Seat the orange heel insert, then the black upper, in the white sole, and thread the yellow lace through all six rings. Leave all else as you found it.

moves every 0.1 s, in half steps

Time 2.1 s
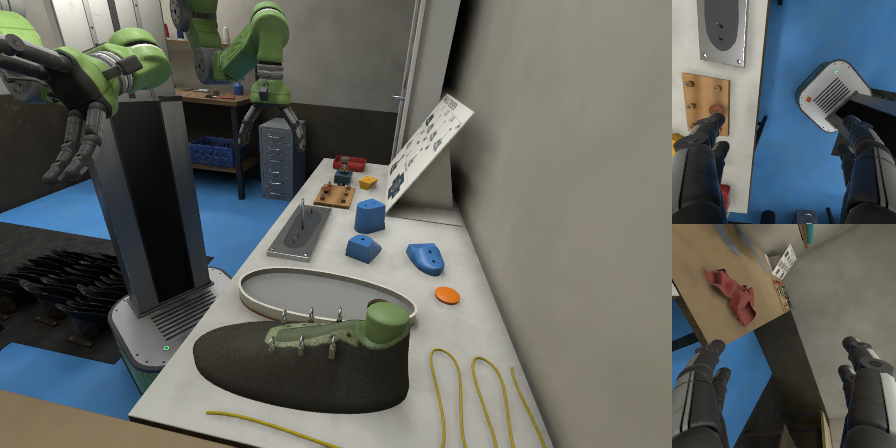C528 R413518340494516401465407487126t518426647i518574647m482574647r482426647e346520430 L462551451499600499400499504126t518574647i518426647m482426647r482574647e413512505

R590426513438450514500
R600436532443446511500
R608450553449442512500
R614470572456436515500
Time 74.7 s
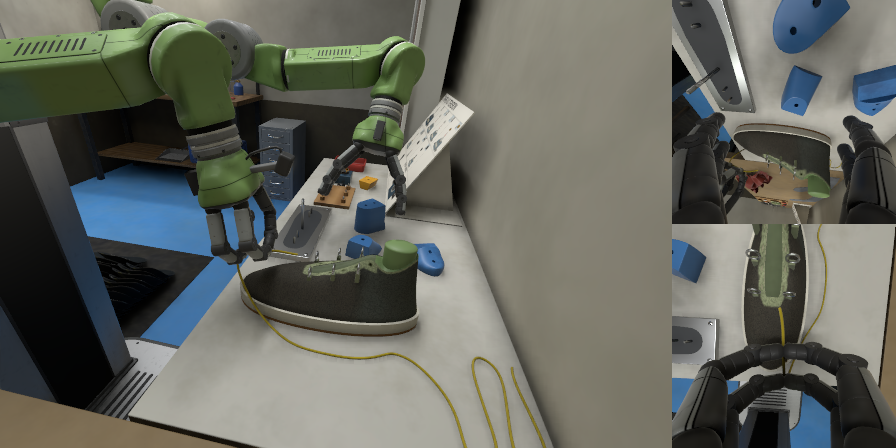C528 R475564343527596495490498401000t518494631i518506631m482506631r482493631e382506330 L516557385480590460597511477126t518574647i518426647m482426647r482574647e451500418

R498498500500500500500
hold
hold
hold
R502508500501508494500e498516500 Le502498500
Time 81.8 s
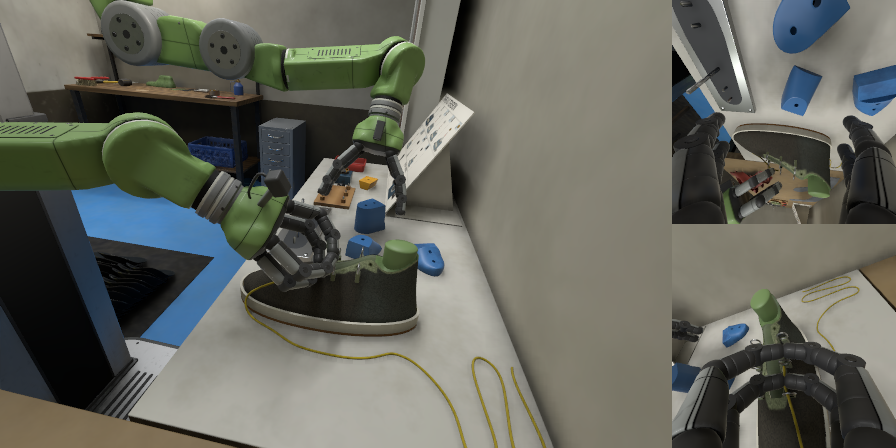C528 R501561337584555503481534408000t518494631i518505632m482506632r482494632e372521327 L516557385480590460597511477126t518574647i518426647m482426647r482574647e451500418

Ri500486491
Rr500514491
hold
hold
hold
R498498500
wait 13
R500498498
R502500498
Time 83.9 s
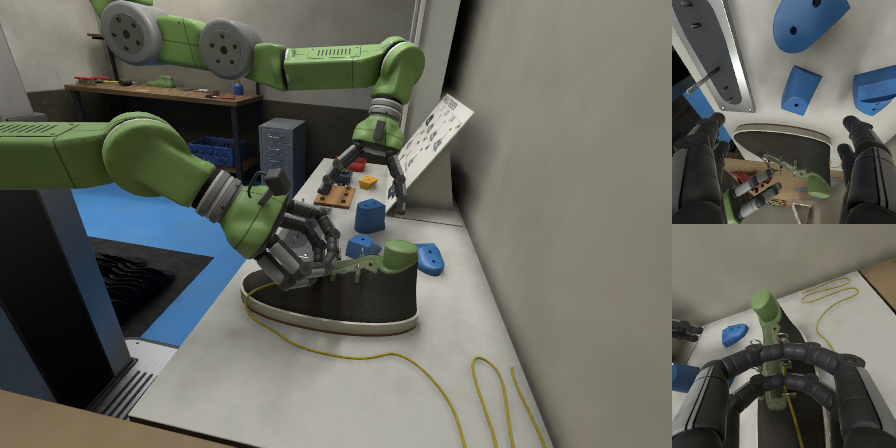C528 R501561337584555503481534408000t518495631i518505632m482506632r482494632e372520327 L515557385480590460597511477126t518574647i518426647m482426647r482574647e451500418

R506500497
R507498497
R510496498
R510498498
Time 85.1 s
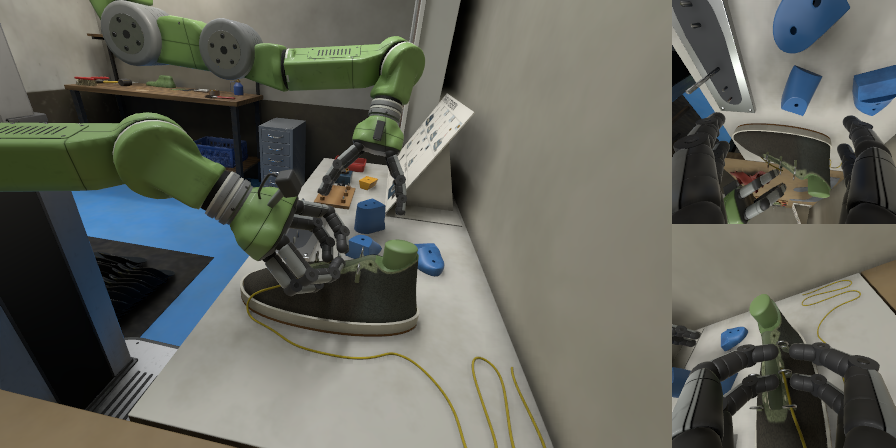C528 R504561336584555503481534408010t518487630i518513630m482514631r482486630e375521328 L516557385480590460597511477126t518574647i518426647m482426647r482574647e451500418

R492506500512500500500m500499500r500501500
R487510498522498500500
R485514499528498499500
R485512499526498499500
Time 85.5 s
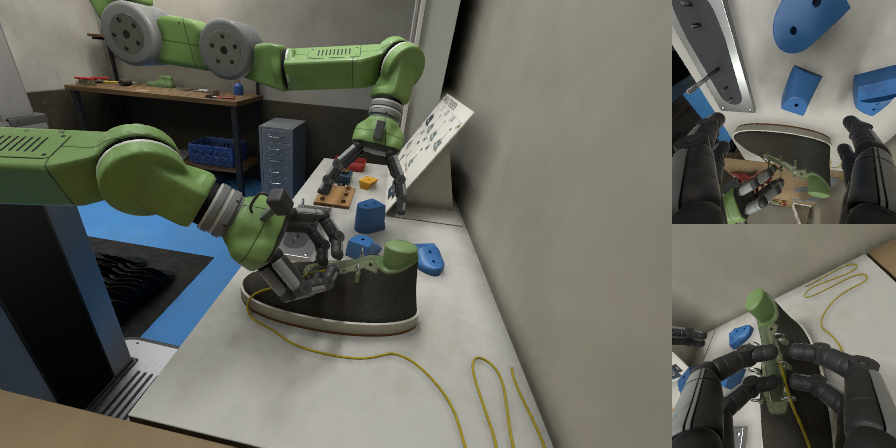C528 R502563336584553512482549415010t518487631i518513630m482513631r482487630e373521328 L515557385480590460597511477126t518574647i518426647m482426647r482574647e451500418

R489508498518498499500
hold
hold
Rt500503500i500498500m500497500r500503500
Rt500505500i500495500m500495500r500505500
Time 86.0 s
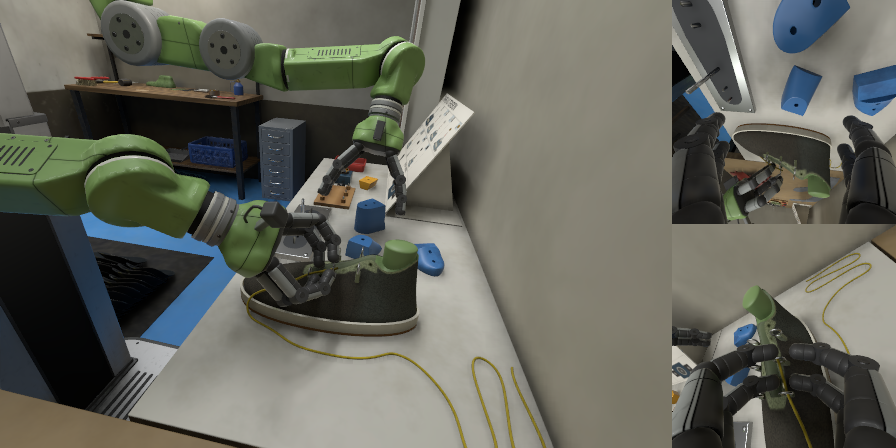C528 R501564336584552516483553417009t518488630i518513630m482512631r482488630e372522327 L516557385480590460597511477126t518574647i518426647m482426647r482574647e451500418

Rm500495500
R498498500t500504500i500495500m500495500r500505500
Rt500504500i500495500m500495500r500505500
Ri500495500m500495500r500505500
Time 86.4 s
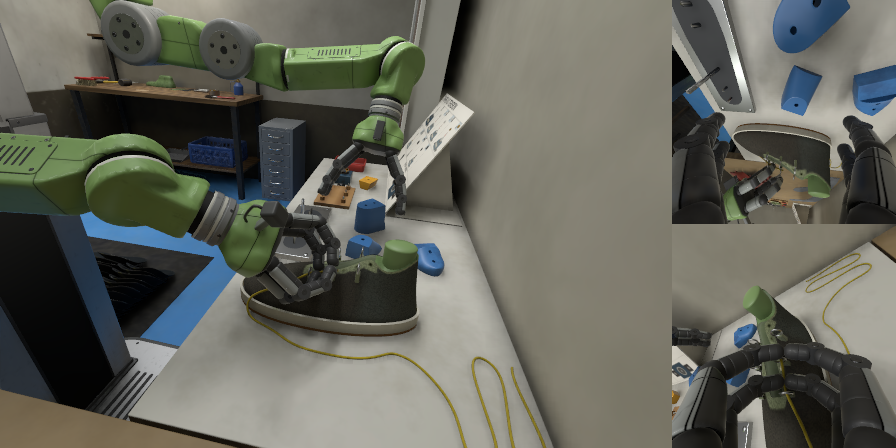C528 R501564336584552516483553417000t518493631i518507631m482507631r482493631e372522327 L515557385480590460597511477126t518574647i518426647m482426647r482574647e451500418

R500498500t500504500i500495500m500494499r500506499
R508494498t500505500i500494500m500493499r500507499
R516490497t500498499i500502499m500502498r500499498
R511492496t500492499i500506498m500507497r500493497
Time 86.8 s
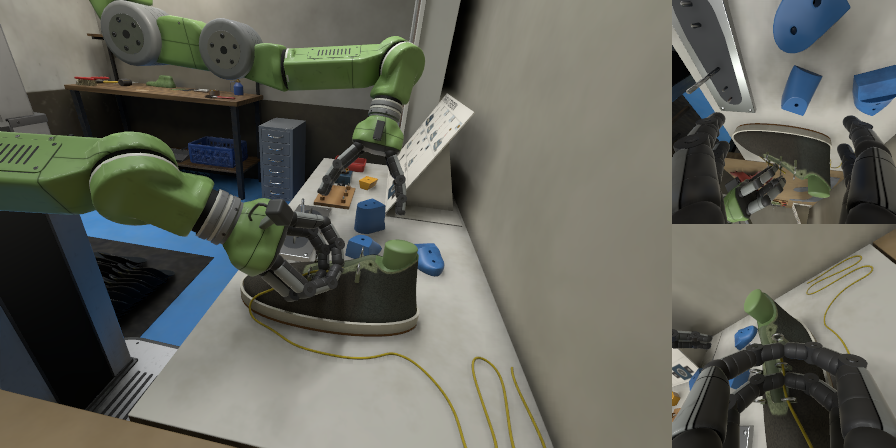C528 R503563336584552516483553417000t518494633i518507633m482507633r482493633e374522327 L515557385480590460597511477126t518574647i518426647m482426647r482574647e451500418

Rm500508496r500492496
R498498500t500495499
Rm500502500r500498500
Rr500500501
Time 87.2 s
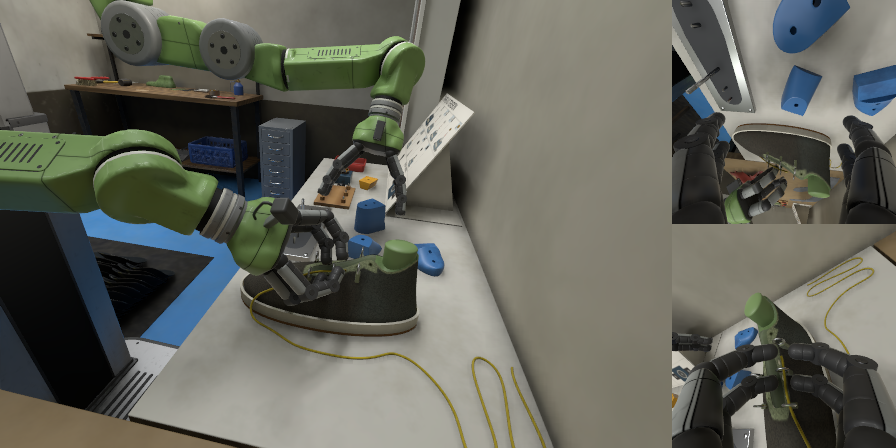C528 R504563336584552516483553417010t518487630i518512631m482514630r482486630e374522327 L515557385480590460597511477126t518574647i518426647m482426647r482574647e451500418

R496500501m500499501r500501501
R488504502
R480508504
R484504503
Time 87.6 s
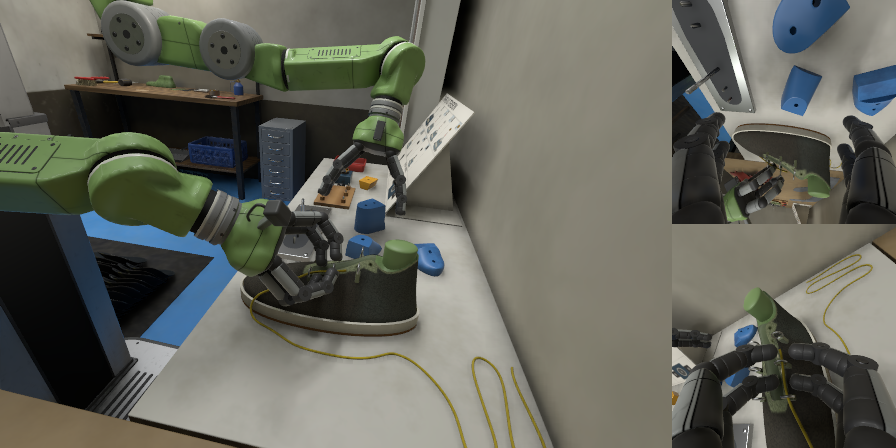C528 R502564336584552516483553417010t518487630i518513631m482513631r482487630e372522327 L516557385480590460597511477126t518574647i518426647m482426647r482574647e451500418

hold
hold
Rt500503500i500497500m500497500r500502500
Rt500505500i500495500m500495500r500505500
Ri500495500m500495500
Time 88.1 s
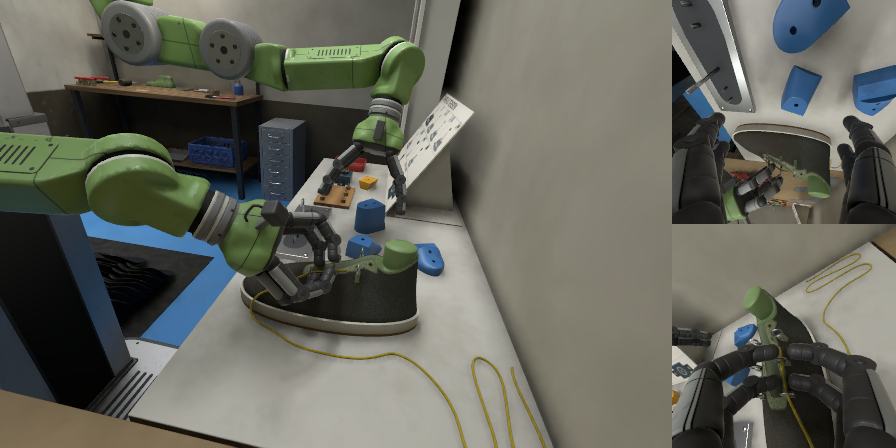C528 R501564336584552516483553417005t518489630i518510631m482511631r482489630e372522327 L516557385480590460597511477126t518574647i518426647m482426647r482574647e451500418

Rt500504500i500495500m500495500r500505500
Rt500503500i500495500m500495500r500505500
Rt500504500m500496500
Rt500504500i500494500m500495500r500505500
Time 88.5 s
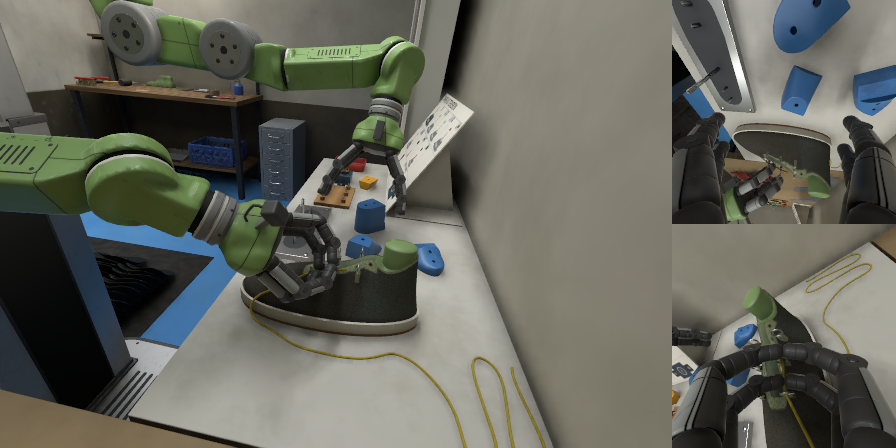C528 R501564336584552516483553417000t518493631i518506632m482507632r482493632e372522327 L515557385480590460597511477126t518574647i518426647m482426647r482574647e451500418

R507494497t500505500i500494499m500494499r500506499
R515490495t500498499i500503498m500502498r500498498
R512492498t500493498i500507497m500507497r500493497
Ri500507498m500508497r500492497
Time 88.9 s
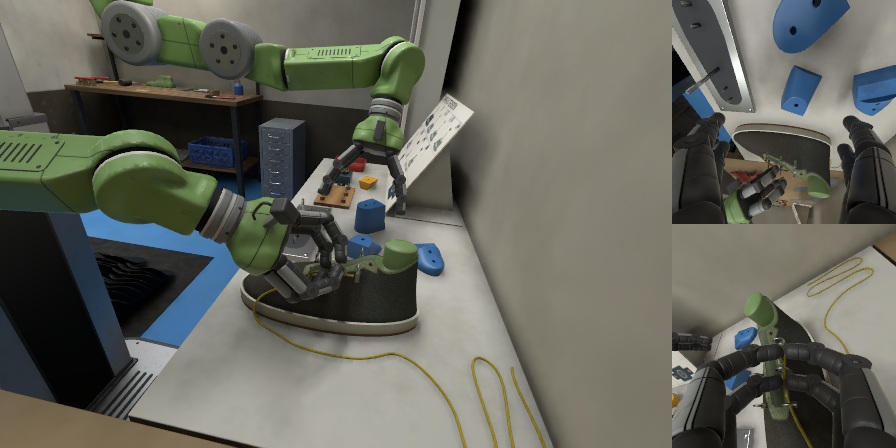C528 R504563336584552516483553417004t518490630i518510630m482510630r482490630e374522327 L516557385480590460597511477126t518574647i518426647m482426647r482574647e451500418

R498498500t500496500m500506499
Rm500502500r500499500
Rm500499501r500501501
Rm500499501
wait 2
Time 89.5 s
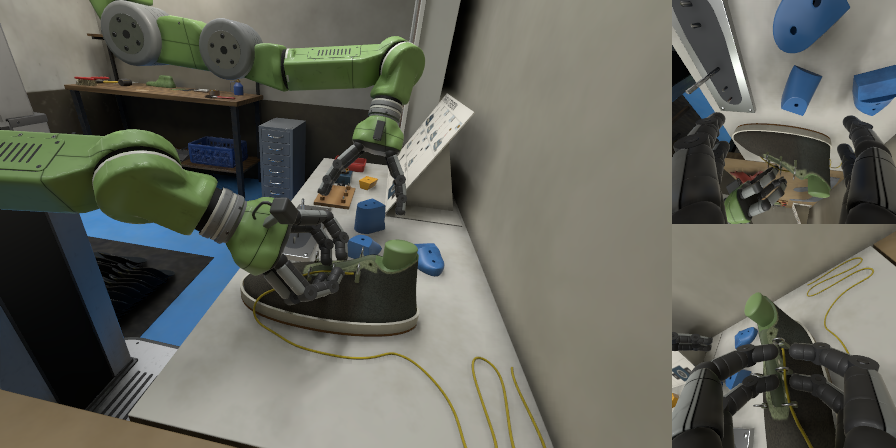C528 R504563336584552516483553417010t518487631i518513631m482513631r482487630e374522327 L516557385480590460597511477126t518574647i518426647m482426647r482574647e451500418

R497490496498500500500
R498480492498500502500
R504474489498500502500
R510476488498498502500
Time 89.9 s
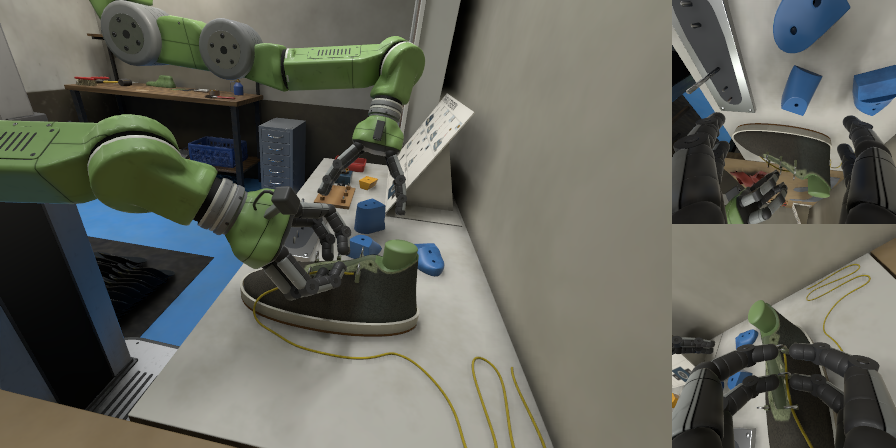C528 R504559334583553515482552416010t518487631i518513631m482513631r482487630e375521327 L515557385480590460597511477126t518574647i518426647m482426647r482574647e451500418

R520486488
R527498491
R520510498
R509516506
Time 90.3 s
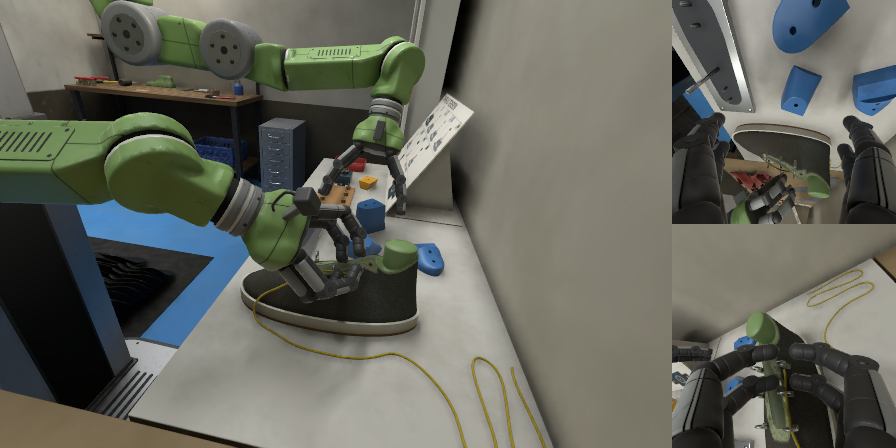C528 R509560333583554516482552416010t518487631i518513631m482513631r482487630e380521327 L516558385480590461597511477126t518574647i518426647m482426647r482574647e451500418

R502516508
R500510508
R497508505
hold
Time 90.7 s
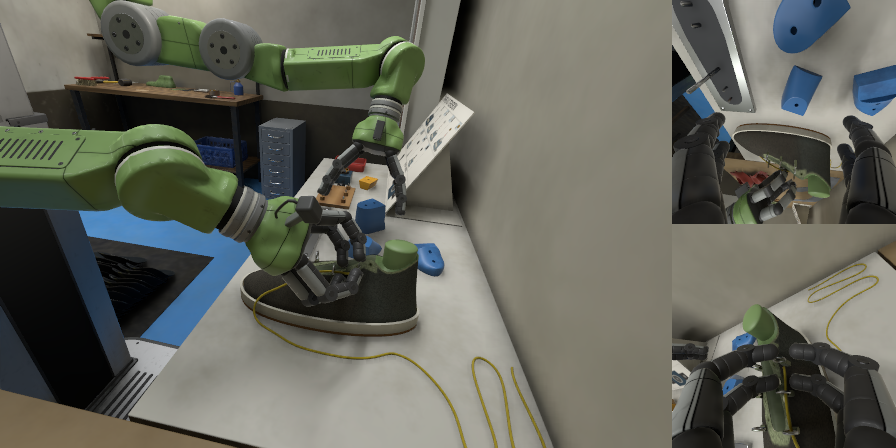C528 R509562334583554516482552416010t518487631i518513631m482513631r482487630e380521327 L515557385480590460597511477126t518574647i518426647m482426647r482574647e451500418

hold
Rt500503500i500497500m500497500r500502500
Rt500505500i500495500m500495500r500505500
Ri500495500m500495500
Rt500504500i500495500m500495500r500505500
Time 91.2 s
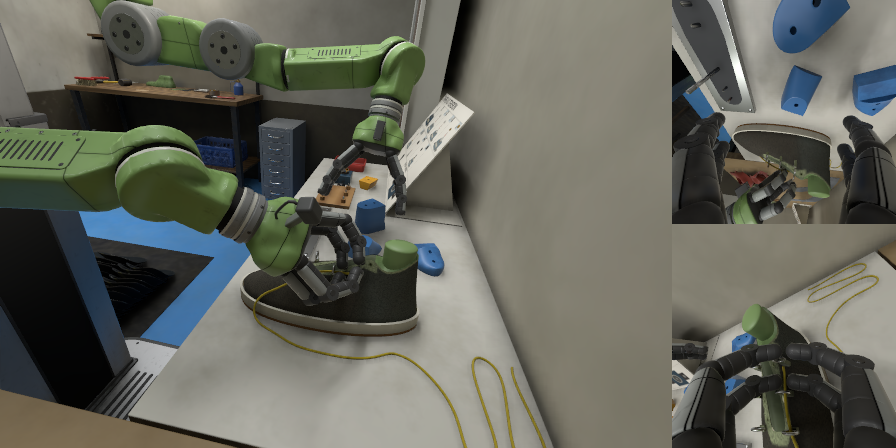C528 R509562334583554516482552416002t518492631i518509631m482509631r482491630e380521327 L516557385480590460597511477126t518574647i518426647m482426647r482574647e451500418

R498498500498502500500t500504500i500495500m500495500r500505500
R496494501493504495500t500499499i500499499m500499499r500501499
R496490503486506492500t500502498i500495497m500495497r500505497
R494488503479508488500t500505497i500491495m500491495r500509495
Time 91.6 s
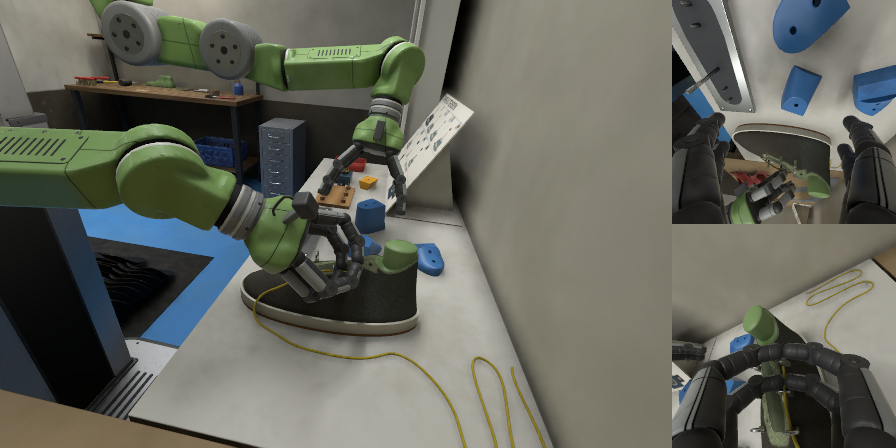C528 R509561334584553511481548414000t518493630i518507630m482507631r482493630e379521327 L516557385480590460597511477126t518574647i518426647m482426647r482574647e451500418

R494484503475508485500t500508496i500489494m500488493r500511494
R495486505477508486500
R497488505482506489500t500506496
R498492502491504494500
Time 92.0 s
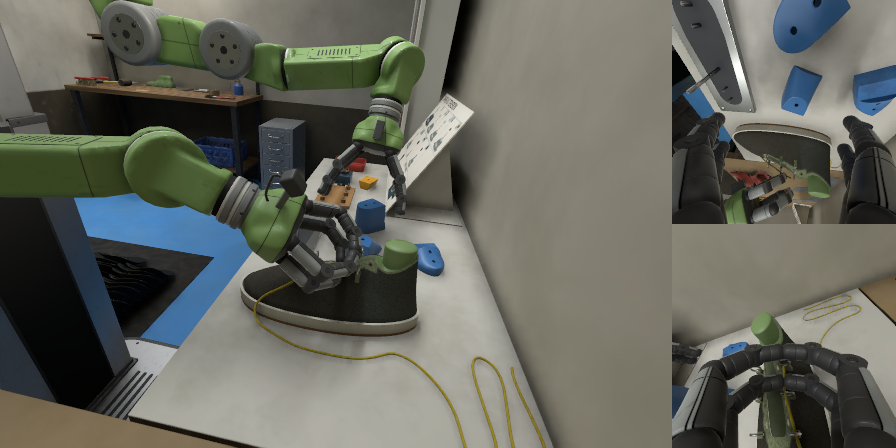C528 R509558335589545499481535408000t518494630i518505630m482506631r482493630e376522328 L515557385480590460597511477126t518574647i518426647m482426647r482574647e451500418

hold
hold
hold
R496502501
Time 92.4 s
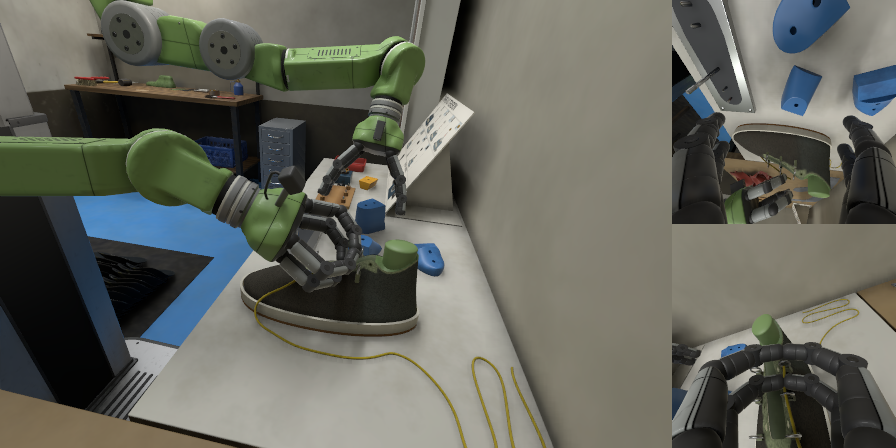C528 R509558335590544497480534408000t518494630i518505630m482506631r482493630e376522328 L516557385480590460597511477126t518574647i518426647m482426647r482574647e451500418

R496504501
R498504500
R500504500
hold
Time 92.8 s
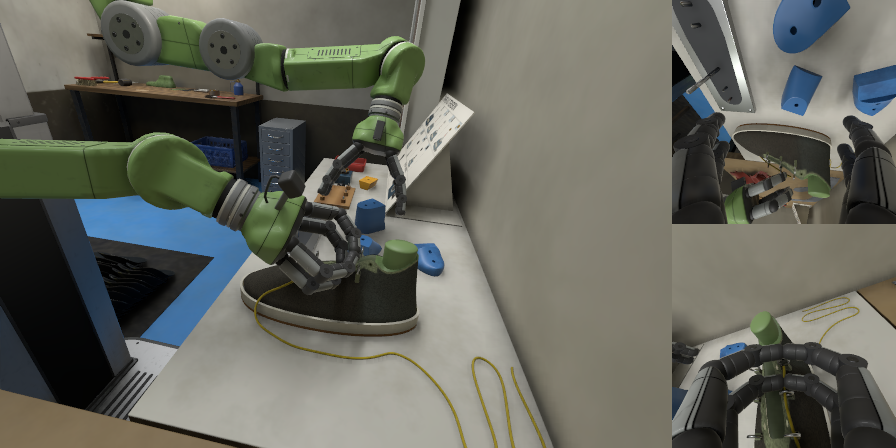C528 R509559335590544497480535408000t518494630i518505630m482506631r482493630e376523328 L516557385480590460597511477126t518574647i518426647m482426647r482574647e451500418

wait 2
R498498500
R500498502
R506496501
R512496498
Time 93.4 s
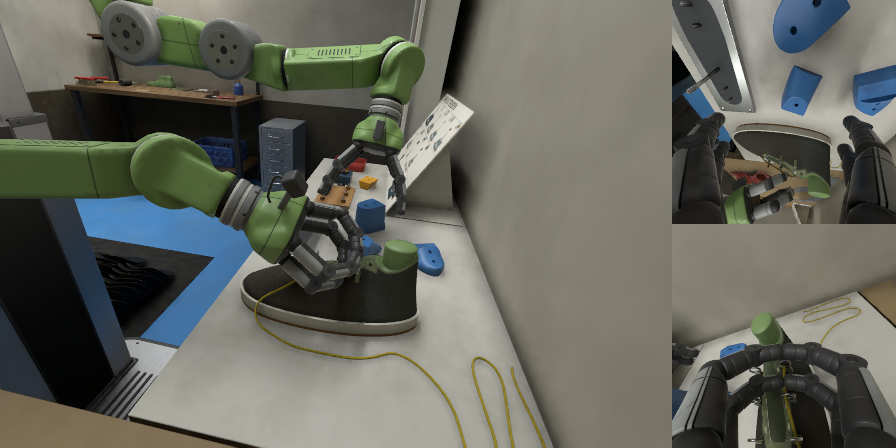C528 R510559335590544497480535408000t518494630i518505630m482506631r482493630e377523328 L515557385480590460597511477126t518574647i518426647m482426647r482574647e451500418

R513496495
R511496496
R506496499t500503497i500494496m500493495r500507495
Rt500497499i500502499m500501498r500500498
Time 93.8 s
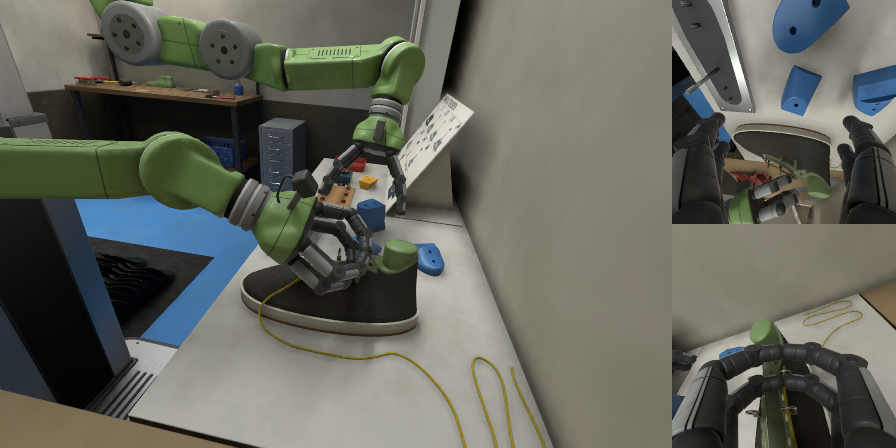C528 R512559335590545497480535408000t518494630i518505630m482507631r482493630e379523328 L516558385480590460597511477126t518574647i518426647m482426647r482574647e451500418

R498498500t500493501i500507501m500506500r500495500
Rt500494501i500507501m500506500r500494500
Rm500506501r500494501
Rm500503500
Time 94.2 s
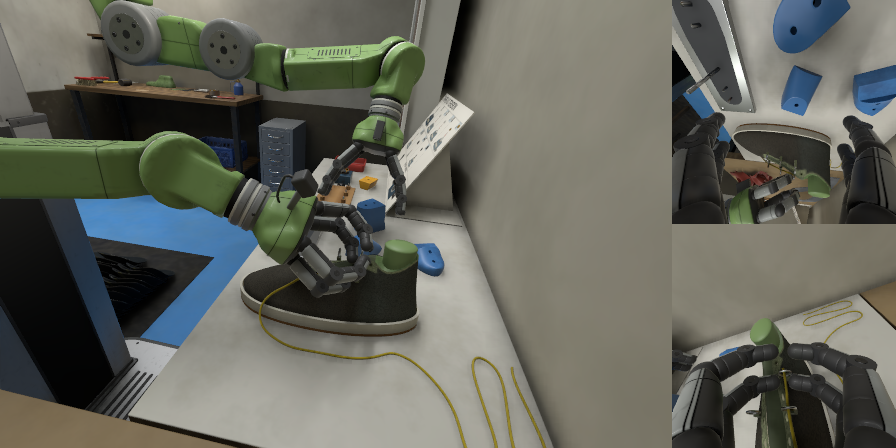C528 R512559335590544497480535408009t518487631i518512631m482513630r482487630e380523328 L515557385480590460597511477126t518574647i518426647m482426647r482574647e451500418

Rm500501500r500499500
R498500500i500501500
R494504499511496506500
R489508498525492512500
R485510497533490514500
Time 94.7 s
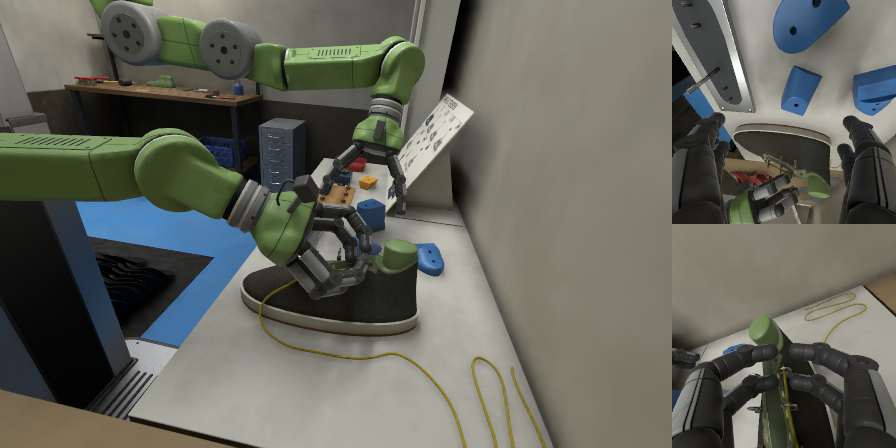C528 R512560335588548503481541411010t518487631i518513631m482513630r482487630e380521328 L516557385480590460597511477126t518574647i518426647m482426647r482574647e451500418

R485510499531490514500
R492504500520492508500
hold
hold
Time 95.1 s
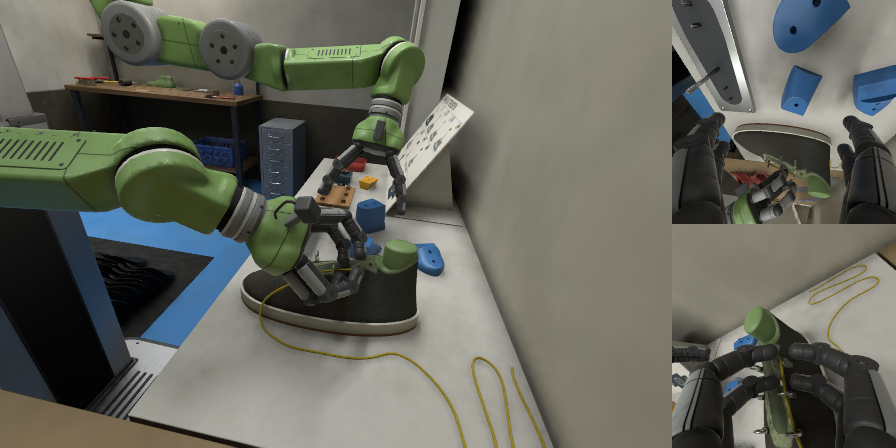C528 R510561335584552515482553417010t518487631i518513631m482513630r482487630e380521327 L515557385480590460597511477126t518574647i518426647m482426647r482574647e451500418

Rt500503500i500497500m500497500r500502500
Rt500505500i500495500m500495500r500505500
Ri500495500
Rt500504500i500495500m500495500r500505500
